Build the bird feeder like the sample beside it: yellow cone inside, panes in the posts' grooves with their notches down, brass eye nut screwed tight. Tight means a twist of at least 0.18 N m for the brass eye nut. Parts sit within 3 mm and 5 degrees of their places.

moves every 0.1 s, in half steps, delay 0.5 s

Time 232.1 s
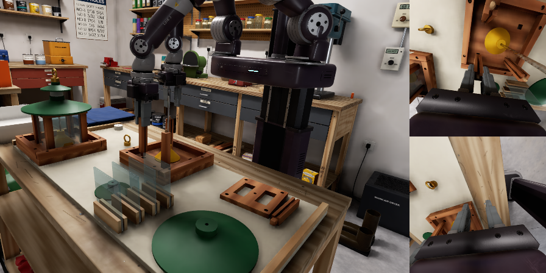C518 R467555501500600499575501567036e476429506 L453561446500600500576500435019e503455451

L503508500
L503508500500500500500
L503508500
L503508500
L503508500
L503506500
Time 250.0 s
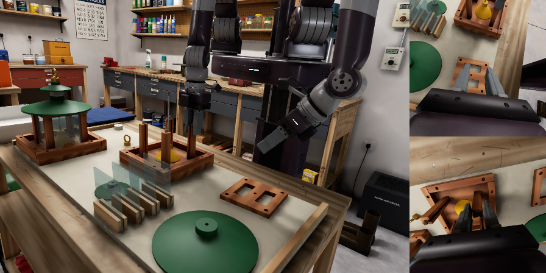C518 R491565448499600498576500435028e499442472 L539558405446576536555499583036e572447403

R489452515496500501500 L489474535492518450500
R479458525492500500500 L489472532483518445500
R473474536485500495500 L488474525475514458500
R466490542479500489500 L489478518473510473500
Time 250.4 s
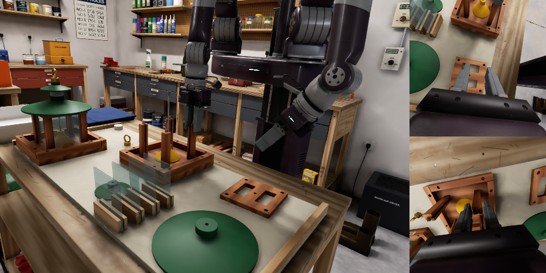C518 R491560448499600498576500435028e499438474 L538556408456580540559492581036e567443405

R463496545478500488500 L491480517474510480500
R458500558491498484500 L485478519469508487500
R450504576509496478500 L479472522463508496500
R439508588526496481500 L475470523470508503500
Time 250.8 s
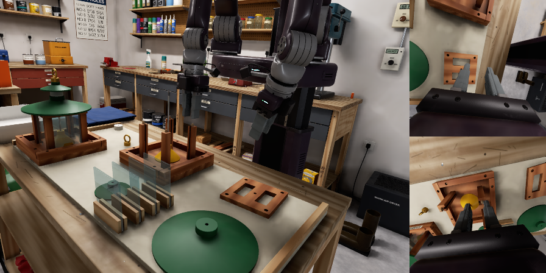C518 R487551453500600491576494435028e497430482 L536551414492594532563480575036e551430415

R433512596536496489500 L475474523483504505500
R432522592531498507500 L484480518493502504500
R433536581514500528500 L492486512497500503500
R449548560500500530500 L500492508
